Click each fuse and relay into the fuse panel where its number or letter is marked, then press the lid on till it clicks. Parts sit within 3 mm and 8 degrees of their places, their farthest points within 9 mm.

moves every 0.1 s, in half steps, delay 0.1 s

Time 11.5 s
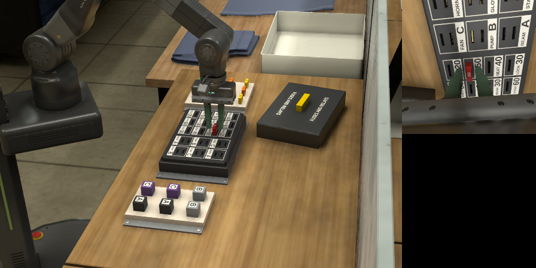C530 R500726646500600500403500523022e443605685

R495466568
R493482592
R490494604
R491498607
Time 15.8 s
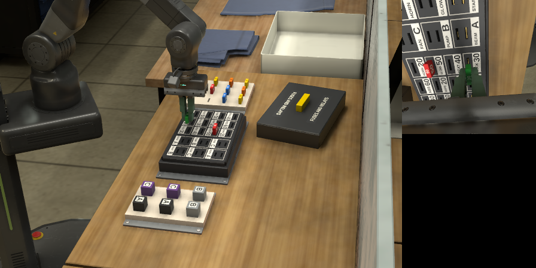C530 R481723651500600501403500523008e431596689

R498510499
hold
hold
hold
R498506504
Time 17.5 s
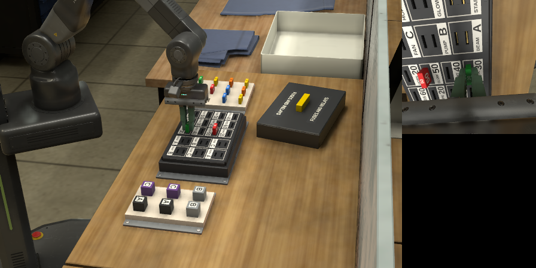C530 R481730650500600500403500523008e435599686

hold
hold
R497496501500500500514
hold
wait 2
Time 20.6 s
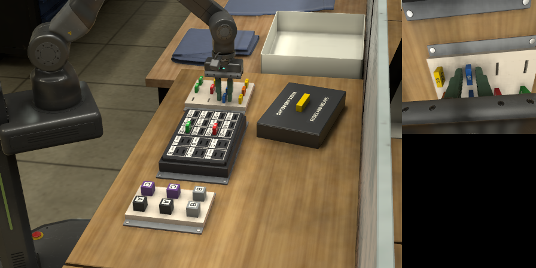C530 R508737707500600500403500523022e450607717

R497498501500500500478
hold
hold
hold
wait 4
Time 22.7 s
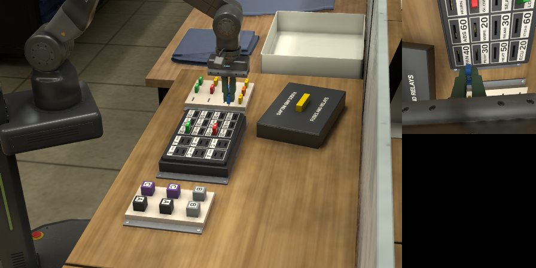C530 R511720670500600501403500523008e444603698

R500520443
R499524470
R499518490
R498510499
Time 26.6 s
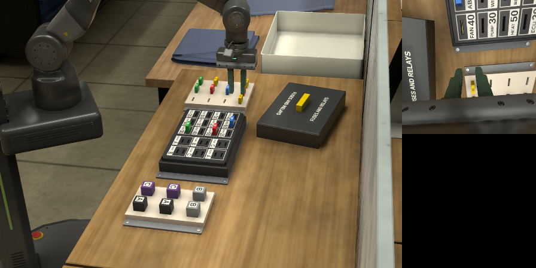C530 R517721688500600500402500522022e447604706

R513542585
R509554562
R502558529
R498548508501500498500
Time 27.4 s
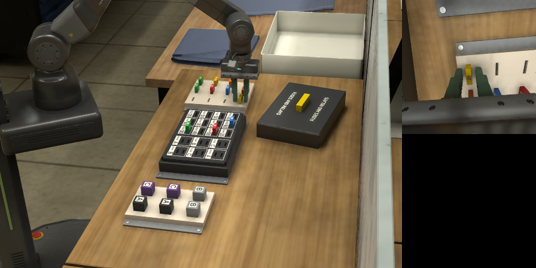C530 R520737704500600500402500522022e456612715

hold
hold
R499498502500500500478
hold
hold
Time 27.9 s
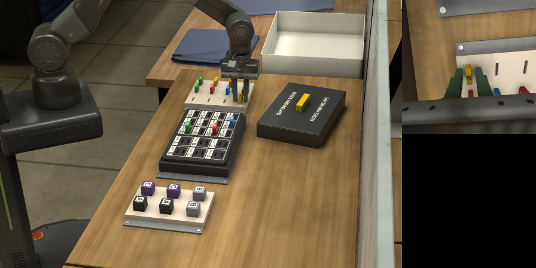C530 R520737704500600500402500522022e456612715

hold
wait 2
R498492499
R498478499
R497458494
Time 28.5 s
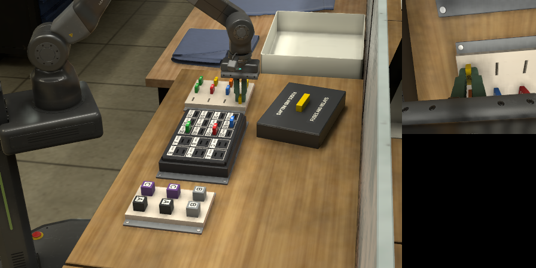C530 R520737704500600500402500522008e455612715

R494442483
R490436460
R487444433
R482458412
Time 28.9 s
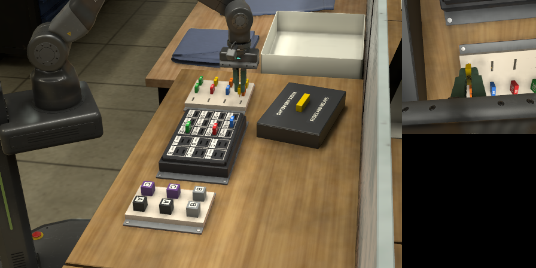C530 R519725699500600500402500522008e449607713

R480474404
R479484402
R479492402
R480496400
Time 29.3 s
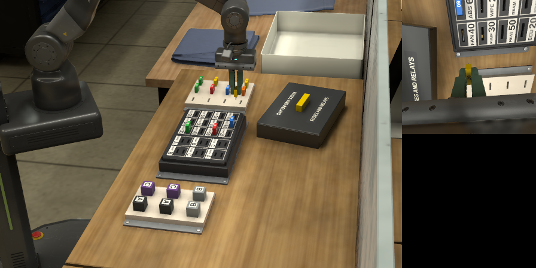C530 R516719682500600501402500522008e446604702

R480498400
R480500400
R479506402
R482516421
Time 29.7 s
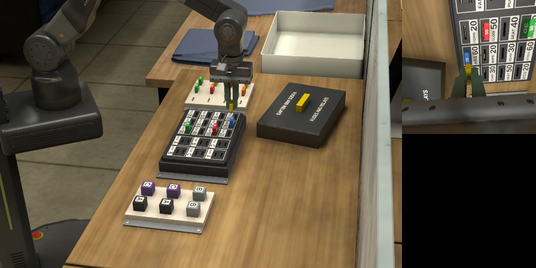C530 R511719656500600501402500522008e445605691

R488528452
R494528478
R498522495
R497512501
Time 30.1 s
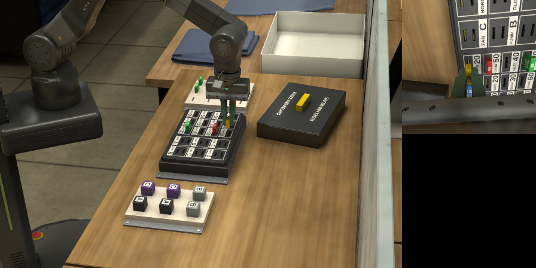C530 R509724644500600500402500522008e447609684

hold
hold
hold
R499506502500502500500
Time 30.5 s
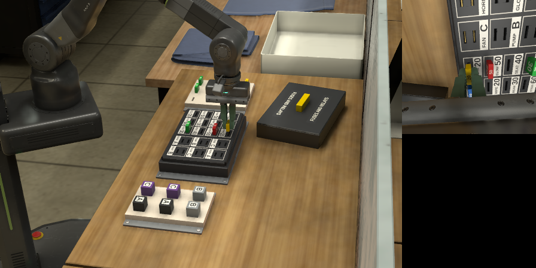C530 R509726644500600500402500522008e448610684

R498514504
R498516504
R497518501
R497520501
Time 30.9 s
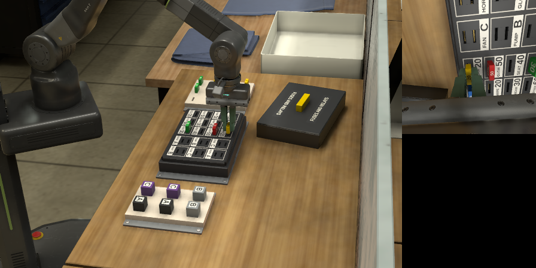C530 R509728644500600500403500523008e449610684

R497522501
R499526502
R499526502
R499526502
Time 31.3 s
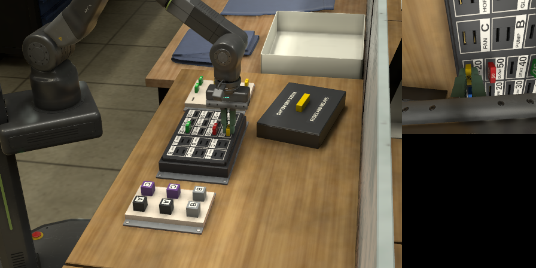C530 R509730644500600500403500523008e450611683

R499528502
R499514502
R499500502
R499496502
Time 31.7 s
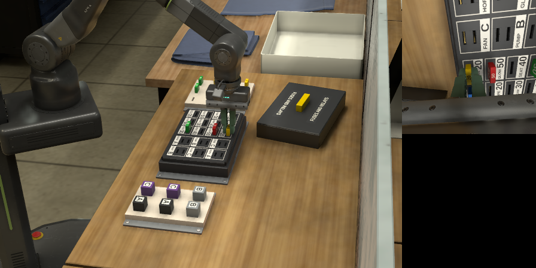C530 R509730644500600500403500523008e450612683

hold
hold
R499496502499500497514
hold
R499496502500500500500
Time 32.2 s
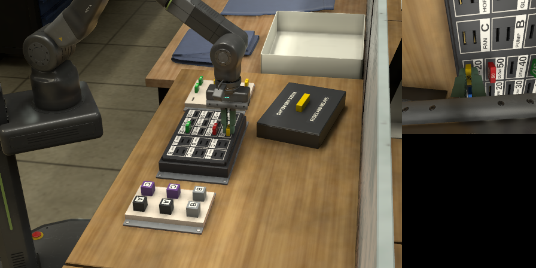C530 R509730644500600500403500523008e450611683

hold
hold
hold
R496490503
R497476501
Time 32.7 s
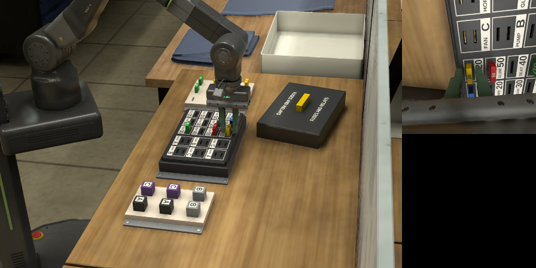C530 R509729644500600500403500523022e450611683

R494460511
R490446526
R483450555
R475468582
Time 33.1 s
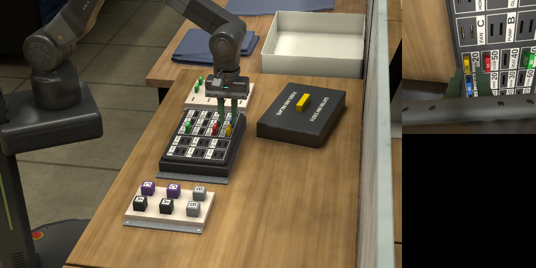C530 R509723645500600500403500523022e445607686

R471486598
R471494603
R470498604
R470498604
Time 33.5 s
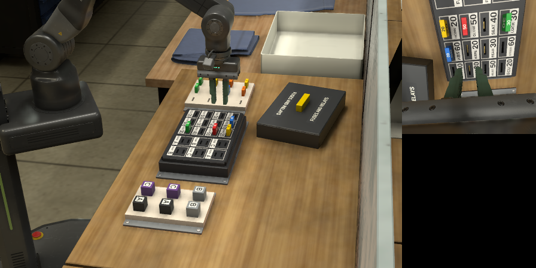C530 R503717667500600500403500523022e438599697

R470498604
R470498604
R470500604
R469502602
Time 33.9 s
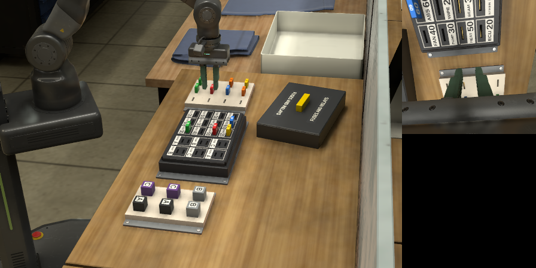C530 R497717690500600500403500523022e432594708

R469508602
R471514603
R473532595
R475552582
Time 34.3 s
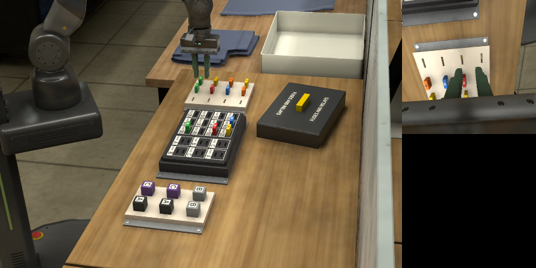C530 R491719710500600499403500523022e427592718

R481564558
R491564529
R498552508
R500532500
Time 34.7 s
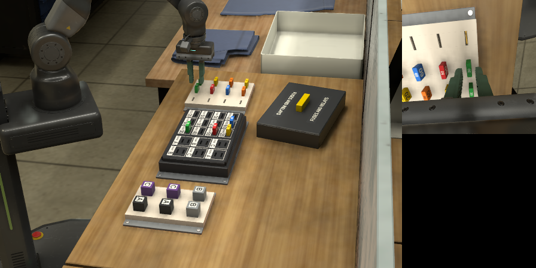C530 R487732726500600499403500523022e434597727

R498516499
R496506498
hold
hold
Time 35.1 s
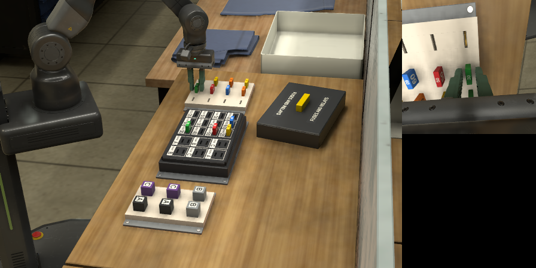C530 R487737726500600500403500523022e438600728

hold
R498498499500500500478
hold
hold
hold
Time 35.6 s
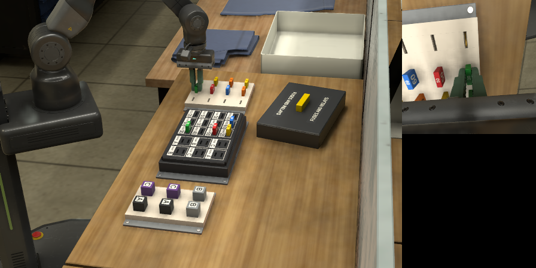C530 R487737726500600500403500523008e438600728

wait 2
R498490499
R498476499
R499460493
R500444479
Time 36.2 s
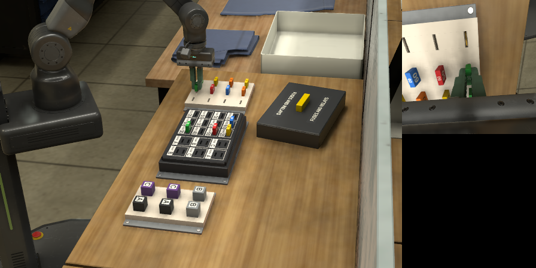C530 R487735726500600500403500523008e436598727

R503440454
R506448423
R508464404
R509480397
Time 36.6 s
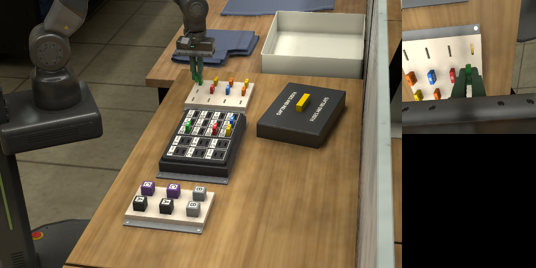C530 R488723716500600500403500523008e428593720

R510490396
R508496395
R508498395
R510498396
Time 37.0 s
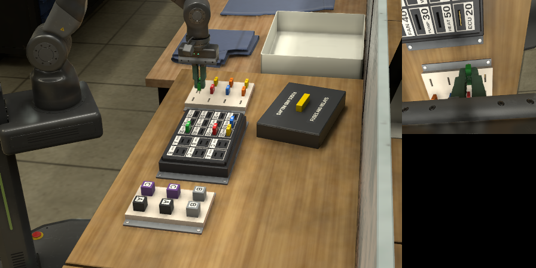C530 R490720693500600501403500523008e430593709

R508502395
R508504395
R508510411
R504520438
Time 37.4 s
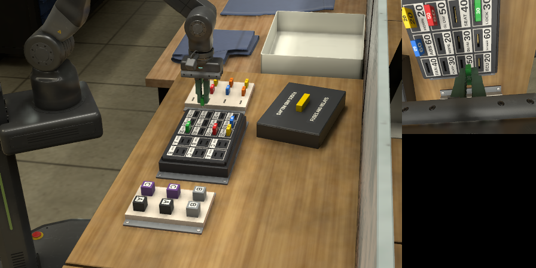C530 R492721669500600501403500523008e434596698

R501524469
R499518490
R498510499
hold
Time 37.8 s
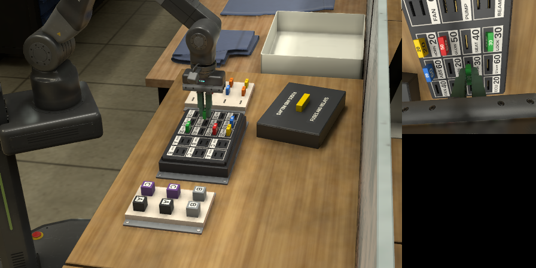C530 R493725660500600500403500523008e438600693

hold
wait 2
R498498504
hold
R498498504
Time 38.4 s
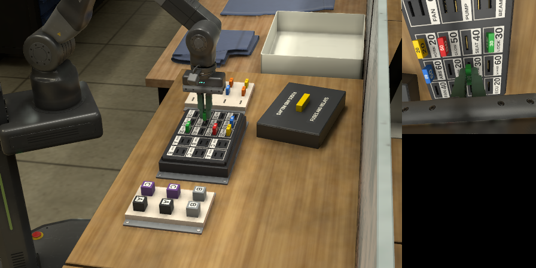C530 R493726660500600500403500523008e438600693

hold
hold
hold
R497508501
R496516500
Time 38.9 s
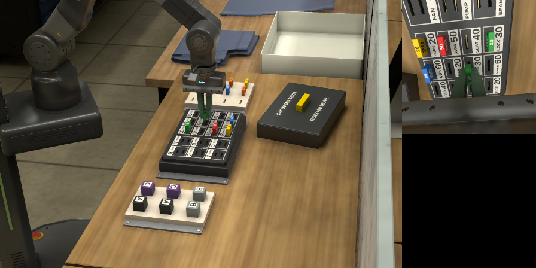C530 R493726660500600500403500523008e438600693

R497518501
R497518501
R497522501
R497524501
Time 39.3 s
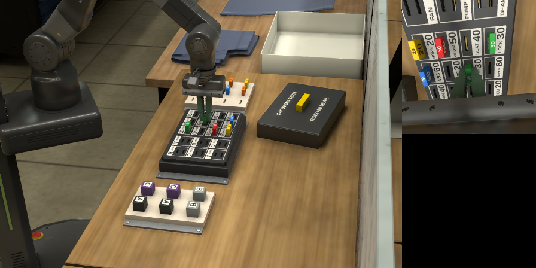C530 R493728660500600500403500523008e440601692

R497528501
R496532503
R498536504
hold
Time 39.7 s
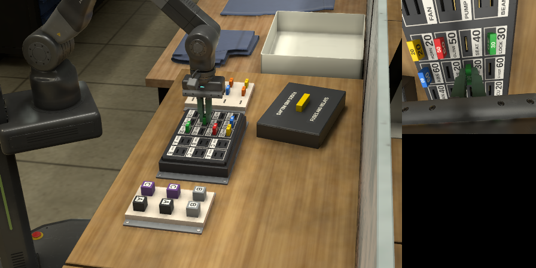C530 R493730660501600500403501523008e441601692

R497514501
R497500501
R496496503500500500500
hold
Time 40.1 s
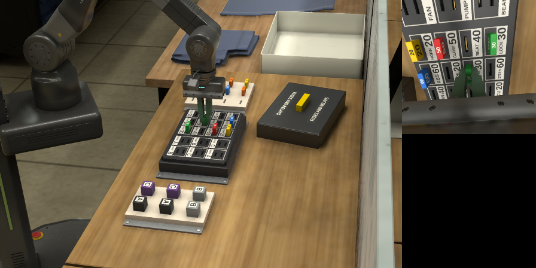C530 R493730660500600500403500523008e441602692

hold
R497496501500500500514
hold
hold
hold
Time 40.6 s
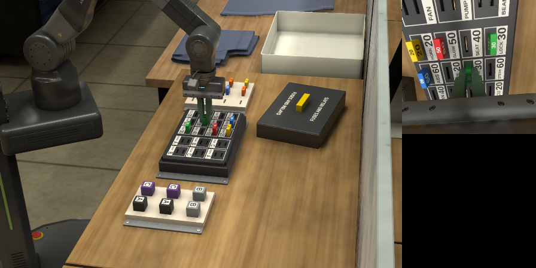C530 R493730660500600500403500523016e440601692

hold
hold
R498490504
R498476504
R498464515
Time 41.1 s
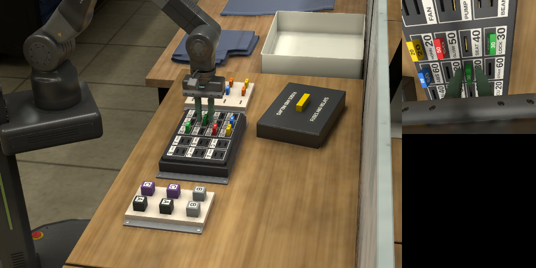C530 R493729660500600500403500523022e440601692

R501458539
R503464568
R505480590
R507494602
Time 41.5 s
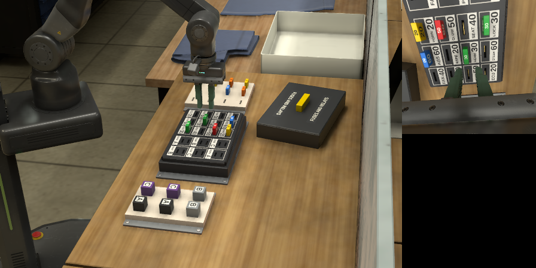C530 R494721668500600500403501523022e435597698

R508498605
R508498605
R505498606
R505502606
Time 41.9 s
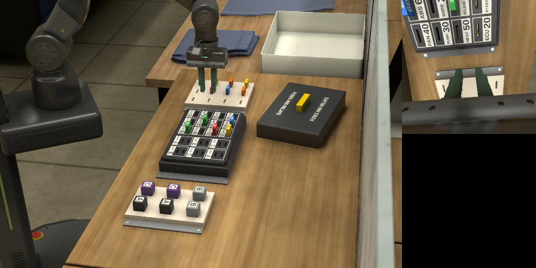C530 R496720691500600499403500523022e433595709

R508508605
R509522599
R507542591
R503556565
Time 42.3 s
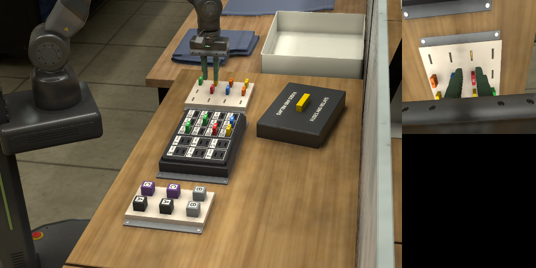C530 R498723714500600499403500523022e435596720

R500560532
R498550508
R498532499
R498514499
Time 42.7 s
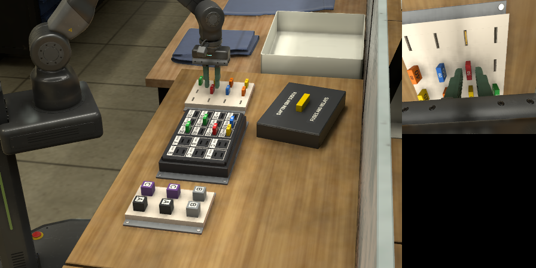C530 R499735723500600499403500523022e442603726

R498504499
hold
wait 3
R499500497
hold
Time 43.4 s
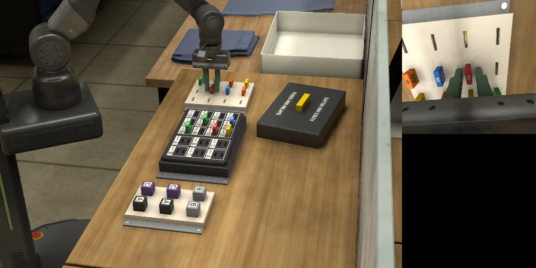C530 R499737723500600500403500523022e444604726

hold
hold
R497498501500498500478
hold
R498498499500500500500
